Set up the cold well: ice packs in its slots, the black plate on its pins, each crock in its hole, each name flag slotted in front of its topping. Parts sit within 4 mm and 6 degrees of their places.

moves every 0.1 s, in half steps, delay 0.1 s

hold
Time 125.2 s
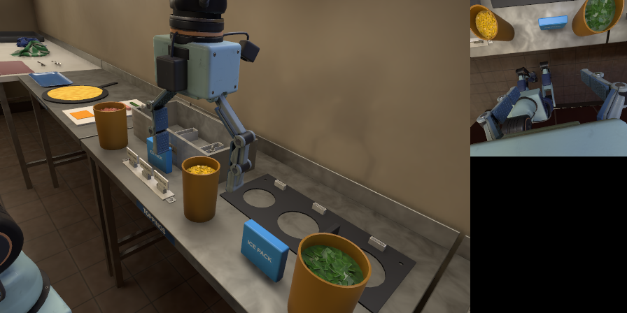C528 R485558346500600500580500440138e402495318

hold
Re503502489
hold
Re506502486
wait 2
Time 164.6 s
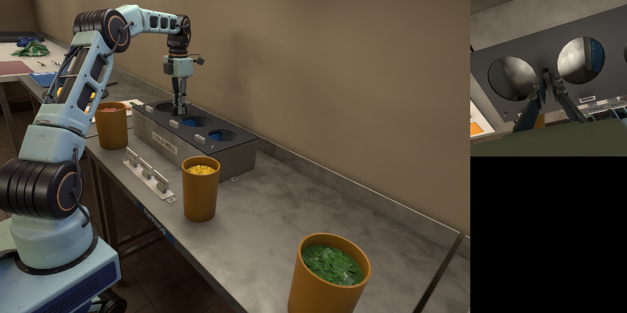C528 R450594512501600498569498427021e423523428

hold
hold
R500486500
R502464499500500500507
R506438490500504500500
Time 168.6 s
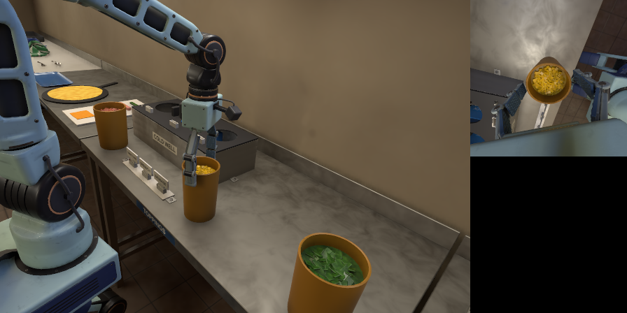C528 R482595408500600500472500404114e417495357

hold
R500500500500500500466
hold
hold
hold
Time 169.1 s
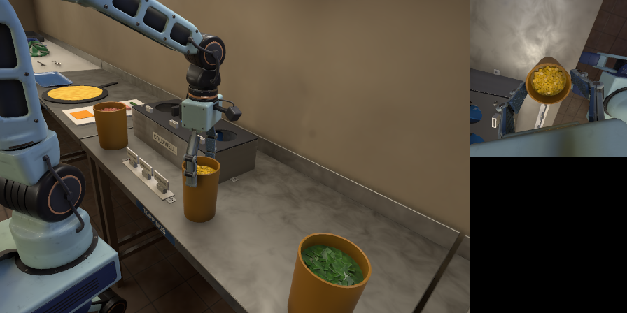C528 R482595408500600500472500404097e417495356

hold
hold
hold
hold
R500478500500504500500
R501452502500508500500e498502478
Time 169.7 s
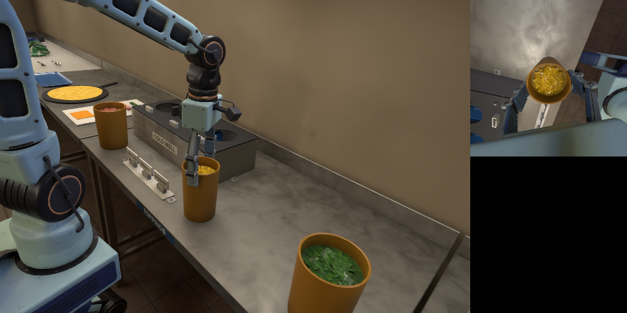C528 R482595408500600500471500404091e417495356

R502424506500510500500
R501406512500514500500
R505398524500516500500
R505404534500516500500
R508412552500518500500
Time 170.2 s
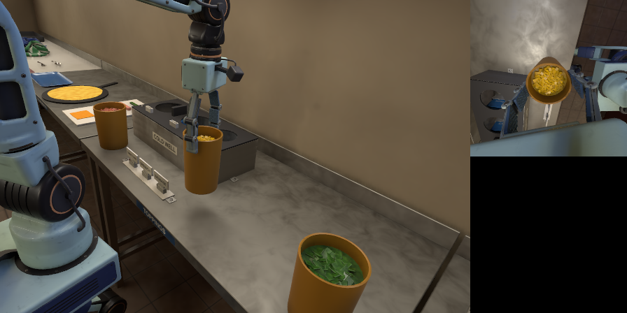C528 R482572412500600499460499409091e416495353

R510424566502518499500
R514440579502516499500
R517456589502516499500
R517476595499516498500
R516488599499516498500
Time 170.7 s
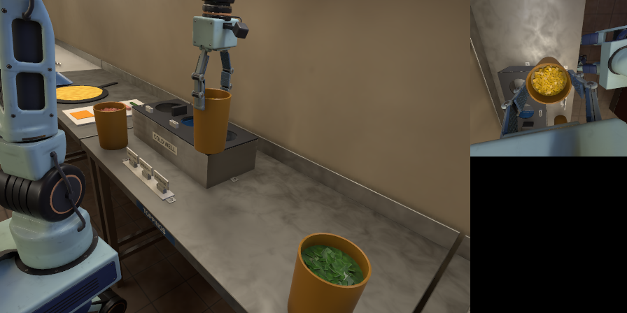C528 R486555435499600499444499417091e422496376

R516496601502516499500
R518500601502518499500
R518504599502518499500
R518508599502516499500
R516512585501514498500
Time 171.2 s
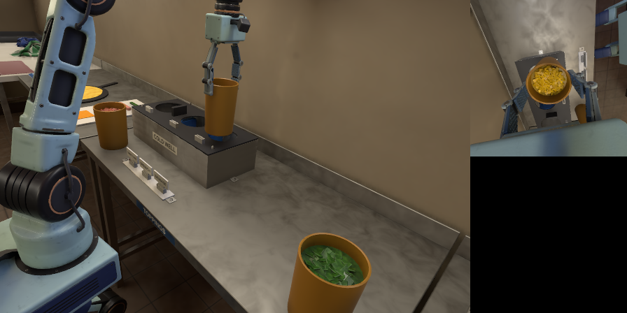C528 R490557463498600500431499427091e431505401

R511516568501512498500
R505514540
R504510515502502499500
R501502504502502499500
hold
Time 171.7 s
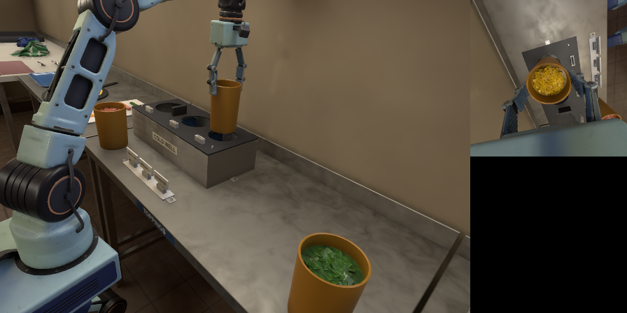C528 R492561473499600500427500432091e435510409

R500498500
hold
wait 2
R497512497
R496530495
R499538496e485496500
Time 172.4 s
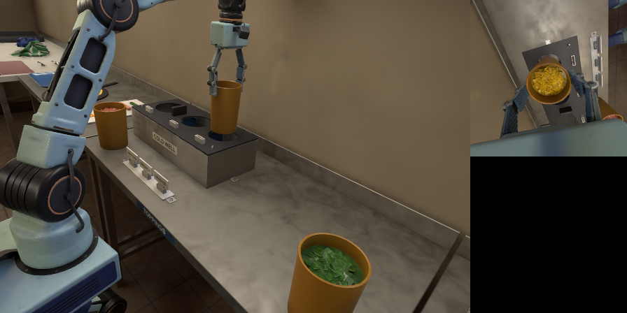C528 R492562473500600500427500432091e434510409

R499544498
R500558500
R499568498
R499572498
R499570498
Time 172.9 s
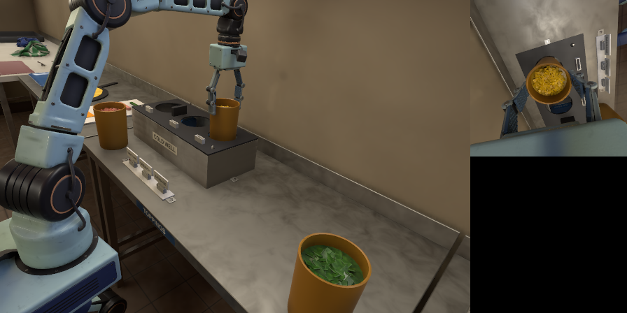C528 R492578473500600500427500432091e431509409

R500560500
R498546501
R498530501
R499516498
R500504500
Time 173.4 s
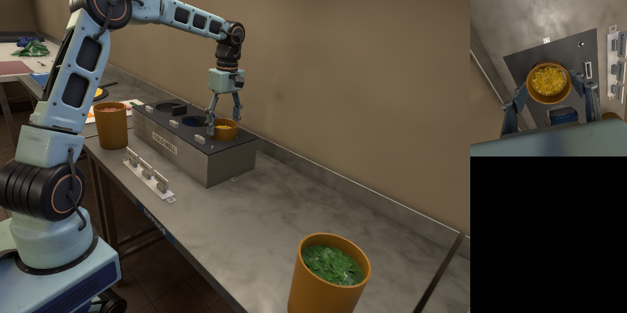C528 R492593473500600500427500432091e431510410

R499500498
hold
hold
R500498500
hold
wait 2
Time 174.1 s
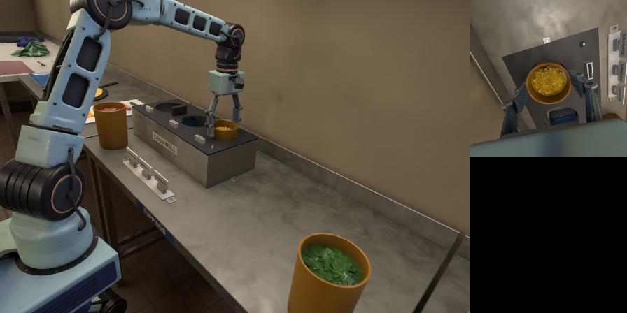C528 R492594473500600500427500432091e431510411

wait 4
R500500500500500500519
hold
hold
hold
R500496500
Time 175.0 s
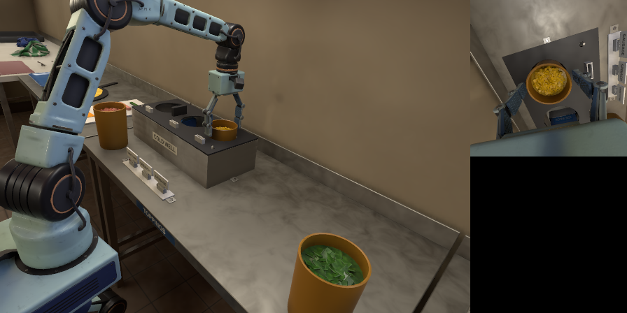C528 R492594473500600500427500432110e431510411

R499476498
R501452496
R506430486
R514420467500500500504
R524436439
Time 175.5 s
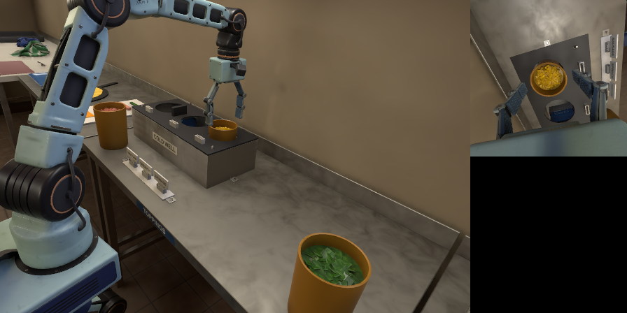C528 R493582470500600500427500432110e431509408

R532460416499500502506
R537480404
R538492400500500500500
R536502400
R537508402498500501505
